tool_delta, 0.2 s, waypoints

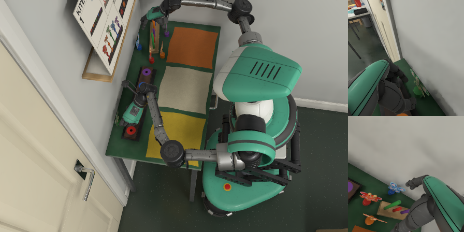R -126 1341 1161, 0 100 0, -97 1 24, 96, tips 15 -12 123, 23 106 124, 6 106 125, -10 40 66, -21 39 60. L -276 1465 716, -45 88 14, 33 1 94, 25, tips 15 -17 124, 16 -71 125, 6 -43 73, -10 -41 65, -22 -39 59. Base. Camera 2293, -2 89 45, 100 2 0

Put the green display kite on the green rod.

R499500499t500500500i499500500m500500500r500500500l501499499 L499499506499500500502t500503500i499491501m500500502r501501501l500500500 B500500500
